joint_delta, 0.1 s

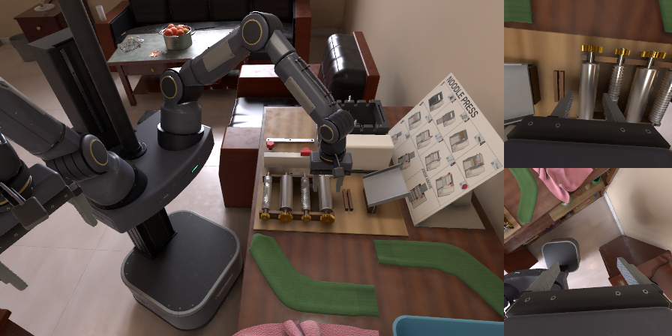R joints 49 1 36 80 -20 94 -16, 363 -406 394, 0 0 -100, 0 -100 0, 110. L joints -2 54 1 71 -25 58 -47, 590 179 78, 0 0 -100, -90 -43 0, 56. Torso joints 509. Base. Camera 766 -461 786, -41 59 -69, 85 52 -6

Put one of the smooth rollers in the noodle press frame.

L505511498501498487500500 B500500500
